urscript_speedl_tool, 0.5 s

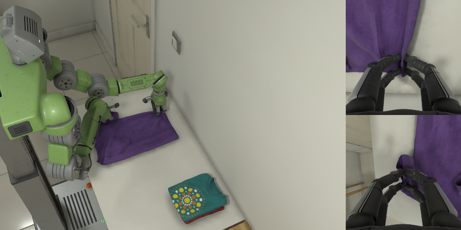R -271 1590 1205, 8 88 47, 39 41 -83, 0, tips 18 -5 148, 18 8 148, -18 8 148, -18 -8 148. L -4 1641 1285, 1 100 0, -43 0 90, 1, tips 18 6 148, 18 -11 147, -18 -10 147, -18 10 147. Base. Camera 1658, 4 79 61, 100 -5 0

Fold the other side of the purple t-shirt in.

speedl(in_tool([0.000, 0.000, 0.000, 0.00, 0.00, 0.00]), a=5) # right
rq_move(255) # right
set_thumb([0.000, 0.000, 0.000]) # right
set_index([0.000, 0.000, 0.000]) # right
set_middle([0.000, 0.000, 0.000]) # right
set_ring([0.000, 0.000, 0.000]) # right
speedl(in_tool([0.001, -0.004, -0.001, 0.00, 0.00, 0.00]), a=5) # left
rq_move(255) # left
set_thumb([0.000, -0.005, -0.004]) # left
set_index([0.000, 0.008, -0.004]) # left
set_middle([0.000, 0.017, -0.004]) # left
set_ring([0.000, -0.017, -0.005]) # left
set_base([0.000, 0.000, 0.000])
